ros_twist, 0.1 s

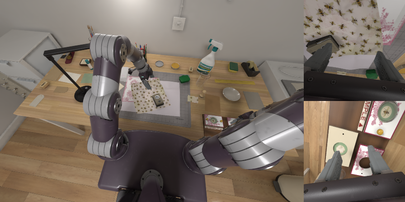R 243 -453 76, -1 4 -100, 91 41 1, 58. L 499 79 92, 1 -35 -94, 100 -6 3, 94. Base. Camera 8 7 689, 49 6 -87, 13 -99 0

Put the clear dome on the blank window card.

right_twist: {linear: {x: -0.082, y: -0.260, z: -0.034}, angular: {x: -0.04, y: 0.00, z: -0.92}}
right_gripper: {position: 0.058}
left_twist: {linear: {x: 0.000, y: 0.000, z: 0.000}, angular: {x: 0.00, y: 0.00, z: 0.00}}
left_gripper: {position: 0.094}
cmd_vel: {linear: {x: 0.000, y: 0.000}, angular: {z: 0.00}}
